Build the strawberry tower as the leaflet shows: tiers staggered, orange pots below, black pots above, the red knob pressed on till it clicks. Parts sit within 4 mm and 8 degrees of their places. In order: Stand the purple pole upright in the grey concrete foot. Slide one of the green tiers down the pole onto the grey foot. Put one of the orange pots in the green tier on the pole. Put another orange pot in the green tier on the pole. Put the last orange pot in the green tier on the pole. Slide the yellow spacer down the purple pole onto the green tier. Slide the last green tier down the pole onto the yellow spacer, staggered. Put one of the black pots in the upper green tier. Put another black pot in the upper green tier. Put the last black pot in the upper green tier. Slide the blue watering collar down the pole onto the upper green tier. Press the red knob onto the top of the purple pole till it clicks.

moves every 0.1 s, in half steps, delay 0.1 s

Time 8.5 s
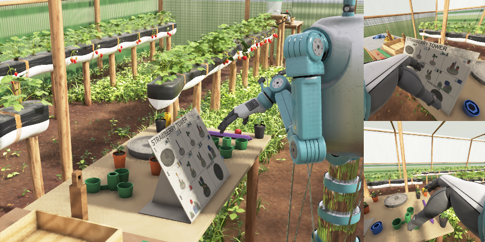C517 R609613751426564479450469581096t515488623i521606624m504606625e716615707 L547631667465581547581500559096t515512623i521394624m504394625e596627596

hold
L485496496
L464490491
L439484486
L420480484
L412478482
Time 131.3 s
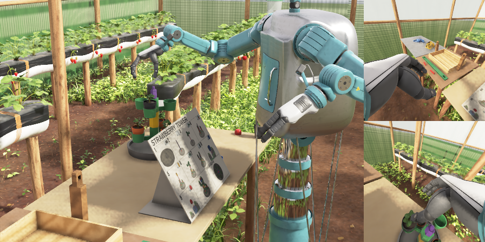C517 R462600749491587452401499515071t515504624i521589625m504590626e550586800 L556598552446577536556500583053t515487624i521419625m504419625e657589585

R489518605497534503500
R492528605499532502500
R493532606499532502500e538490529
R493536606499532502500e537490525
R496538606499534502500
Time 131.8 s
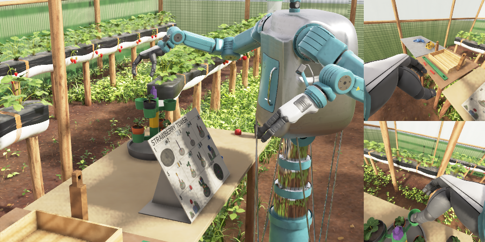C517 R458605777475586454410498545071t515504624i521589625m504590626e559583808 L556598552446576536556500583053t515487624i521419625m504419625e657589585

R504544599499534502500
R512550595499534502500
R520560589499532502500
R527566584499532502500
R536574573499534502500
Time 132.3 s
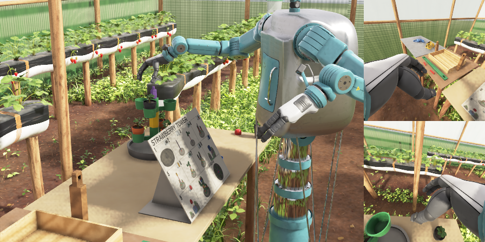C517 R460619803461584462428498570071t515504624i521589625m504590626e569584813 L556598552446576536556500583053t515487624i521419625m504419625e657589586

R543578564499534502500
R551584552497532503500
R554586544499532502500
R557588541497534500500e542546480
R556586538499534502500e539548475
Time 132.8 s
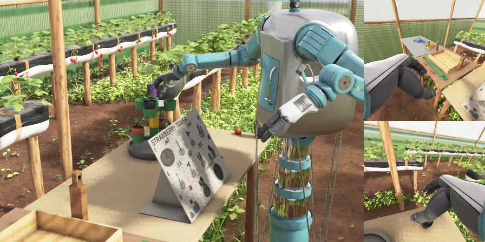C517 R473641819450583474453499588071t515504624i521589625m504590626e580592812 L556598552446577536556500583053t515487624i521419625m504419625e657589586

R556582536499532502500
R551576532499530502500
R538558523499522502500
R526540516500514500500
R512520507500508500500
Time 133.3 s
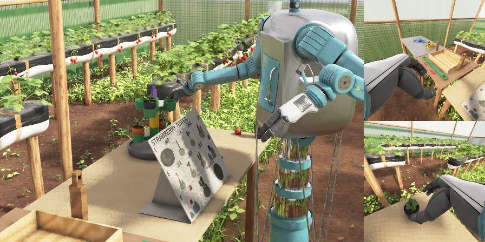C517 R485659828444582486476500597071t515504624i521589625m504590626e589604804 L556598552446577536556500583053t515487624i521419625m504419625e657589585

hold
hold
hold
hold
R488514498
R477530497
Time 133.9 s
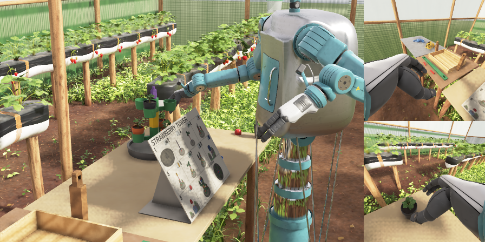C517 R486661829444582488478500598071t515504624i521589625m504590626e589605802 L556598552446577536556500583053t515487624i521419625m504419625e657589585

R471542494
R468542495501500498500
R471540494
R474536494
R480532496
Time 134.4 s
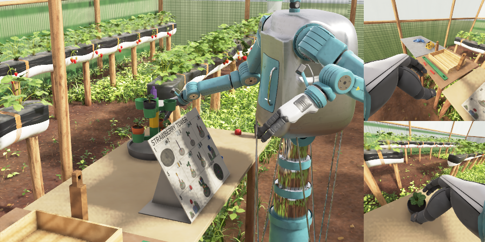C517 R478672827444582488478500598071t515504624i521589625m504590626e579610796 L556598552446577536556500583053t515487624i521419625m504419625e657589585

R484524497
R493514496
R497504497
hold
hold
hold
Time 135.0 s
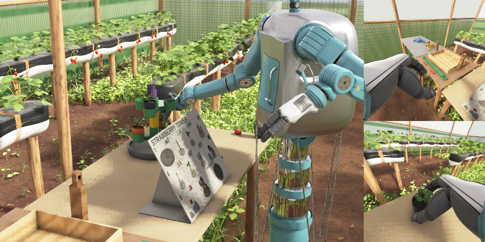C517 R475676826444582488478500598071t515504624i521589625m504590626e574611791 L556598552446577536556500583053t515487624i521419625m504419625e657589585

Rt500505500i500495500m500495500
hold
Rt500505500i500495500m500495500
Rt500504500i500495500m500495500
Rt500504500i500495500m500495500
Rt500504500i500495500m500495500
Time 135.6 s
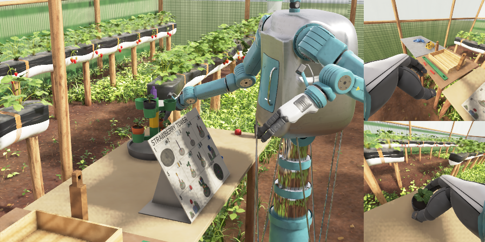C517 R475676826444582488478500598057t516510624i521582625m504583626e574611791 L556598552446577536556500583053t515487624i521419625m504419625e657589585

Rt500504500i500495500m500494500
Rt499504500i500495500m500494500
Rt500499500i500501500m500494500
Rt500502500i500499500m500499500
Rt500507499i500496499m500499499
Rt500512499i500493499m500498499
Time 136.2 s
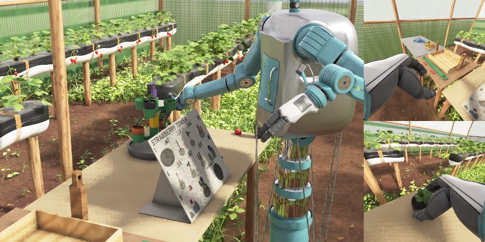C517 R475676826444582488478500598051t515511625i521579626m504576626e574611791 L556598552446577536556500583053t515487624i521419625m504419625e657589585

R500488500t500512499m500497499
R500466500t501512499i500493499m500495499e514486524
R497442500500494500500i500492499e521476538
R494426498498488499500e522468546
R488420490498478499500e516458550
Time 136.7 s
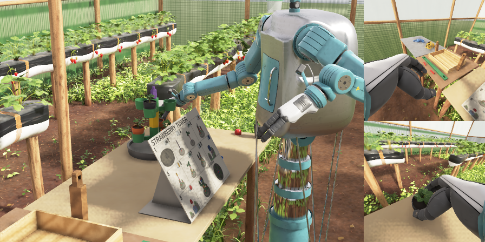C517 R475670826444582487477500597048t515513624i521577625m504576626e576609796 L556598552446577536556500583053t515487624i521419625m504419625e657589585

R477422481500470500500e506450549
R469428475500466500500
R465432474500464500500
R462432471499462502500
R463434470499464502500
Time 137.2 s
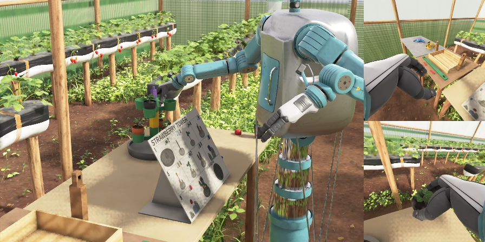C517 R469650821450582473452500588048t515513624i522577625m504576626e577596808 L556598552446577536556500583053t515487624i521419625m504419625e657589586

R463434470500464500500
R463434470500464500500
R463434467498464499500
R465436464498464499500
R467438458499464502500
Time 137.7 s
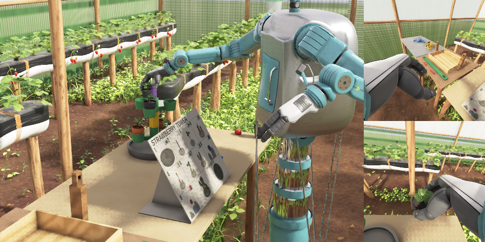C517 R459632812462582458426500567048t515513624i522577625m504576626e568584812 L556598552446577536556500583053t515487624i521419625m504419625e657589586

R471442450499464502500
R476446444500464500500
R481452438500464500500
R488462433500464500500
R496472435500466500500
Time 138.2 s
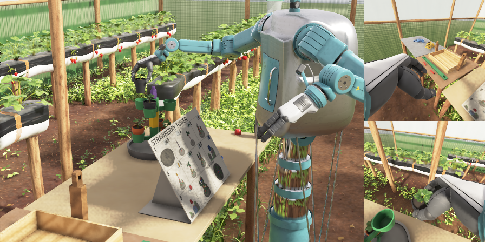C517 R453617797478582447408500539048t515513624i522577625m504576626e558581809 L556598552446577536556500583053t515487624i521419625m504419625e657589586

R503484443500472500500
R504492457500482500500
R503498474499490502500
R502500491
R501500498500498500500
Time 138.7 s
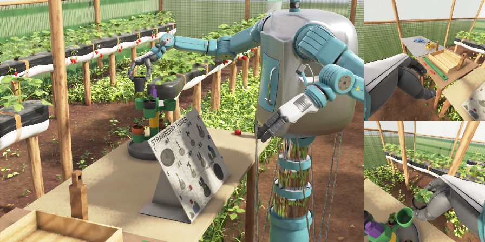C517 R453613784489582444402500518048t515513624i522577625m504576626e554582806 L556598552446577536556500583053t515487624i521419625m504419625e657589586

hold
hold
hold
R504506480
R507510459
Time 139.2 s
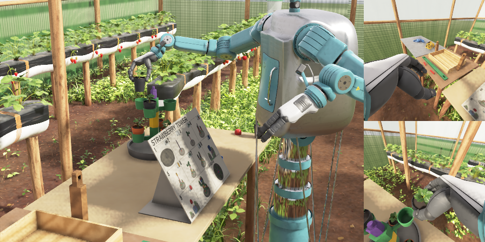C517 R453613783490582444402500517048t515513624i522577625m504576626e554582806 L556598552446577536556500583053t515487624i521419625m504419625e657589585

R509518448
R511526449
R506538464
R504548483
R502548494
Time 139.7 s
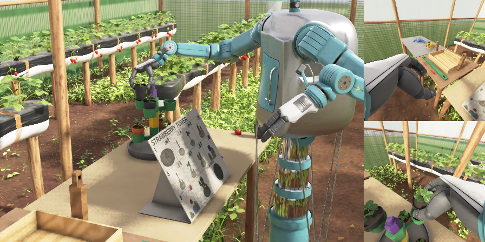C517 R455620772490582444402500517048t515513624i522577625m504576626e556586805 L556598552446577536556500583053t515487624i521419625m504419625e657589586

R501538498t502512499i499493499m501496499
R500528500
R500520500
R502510501
hold
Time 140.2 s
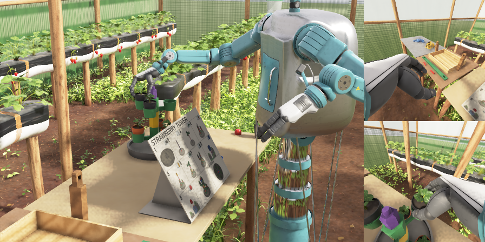C517 R456629772490582444401500517048t516513624i521577625m504576626e557590803 L556598552446577536556500583053t515487624i521419625m504419625e657589586

hold
hold
Rt500509499i499495499m500497499
R499500502497500500500t500503500i500498500m500499500
Rt500499500i500501500m500501500
R500500500500500500500t500499500i500501500m500501500
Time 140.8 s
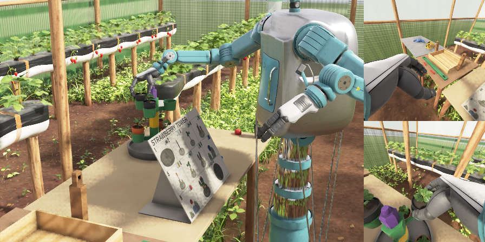C517 R456629772490581443401500517050t516512625i521578625m504576626e557590803 L556598552446577536556500583053t515487624i521419625m504419625e657589586

Rt500498500i500502500m500502500
R500496500t500498500i500502500m500503500e499490507
R502480510t500495500i500506500m500507500e503484513
R505460525501502498500t500492500i500510500m500512500
R511448540501506498500t499494500m500509500
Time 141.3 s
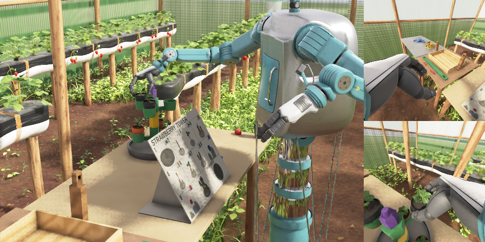C517 R456626773490582443402500517060t516508625i521583625m504582626e557588804 L556598552446577536556500583053t515487624i521419625m504419625e657589585

R518448548500512497500t499497500
R525488542501522493500
R530532533500530490500
R531556523499534489500
R532560518499536489500
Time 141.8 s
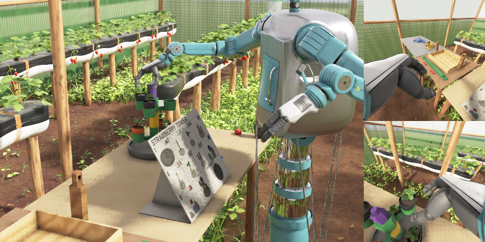C517 R462623784484583446407505536071t515503625i521590625m504589626e564582811 L556598552446577536556500583053t515487624i521419625m504419625e657589586

R535558514500536490500
R542554511500534490500
R549548509499534489500
R556542507499536489500
R561534504500536490500
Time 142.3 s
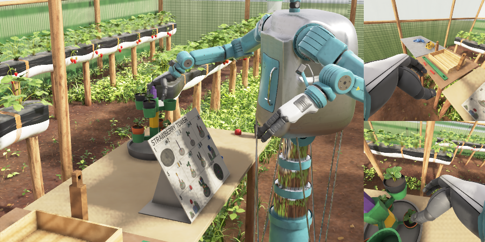C517 R473638787476585452424514563071t515503625i521590625m504589626e572584814 L556598552446577536556500583053t515487624i521419625m504419625e657589585

R564528504500536490500
R565524499499536489500
R567522498499536489500
R568518499499536489500e522492508
R569514497499536489500
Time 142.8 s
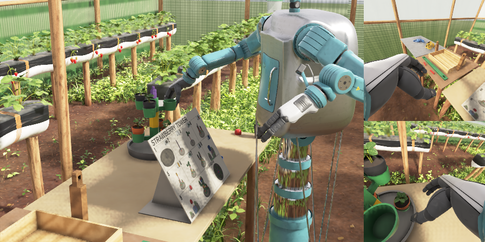C517 R490645788469587462451520585071t515503625i521590625m504589626e581584816 L556598552446577536556500583053t515487624i521419625m504419625e657589586

R569512495500534487500
R569512495500534487500
R565510496499532489500
R558510496500530490500
R545508496501524493500
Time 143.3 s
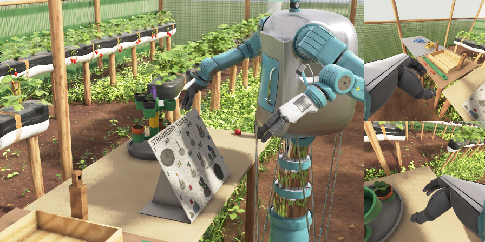C517 R508648788468590472482524595071t515503625i521590625m504589626e587583817 L556598552446577536556500583053t515487624i521419625m504419625e657589585

R531506497499516494500
R514502499
hold
R500500500
hold
B500500499
B496502490
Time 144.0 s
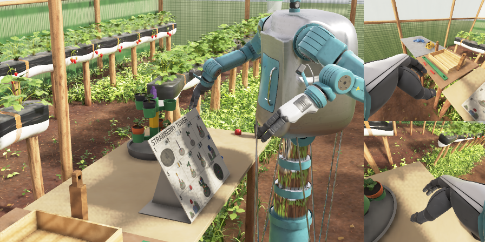C517 R514649787468591475492524597071t515503625i521590625m504589626e589585817 L556598552446577536556500583053t515487624i521419625m504419625e657589585

B489506474
B482509457
B478511445
B476512441
B478512445
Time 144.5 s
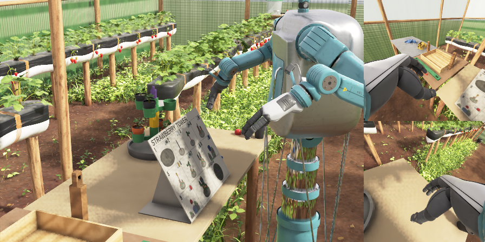C517 R542649798464591480508524597071t515503625i521590625m504589626e621585814 L544598559453577544569500573053t515487624i521419625m504419625e649589575

B482510456
B488506472
B496502489
hold
hold
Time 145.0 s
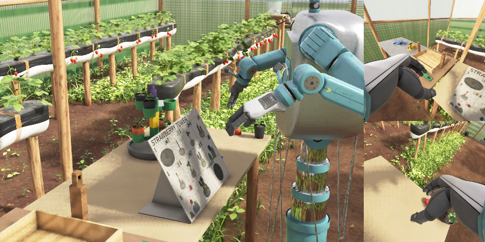C517 R558649801462591484517524596071t515503625i521590625m504589626e638585811 L538598564457577548575500566053t515487624i521419625m504419625e644589570

hold
hold
hold
hold
R515500510504506501500
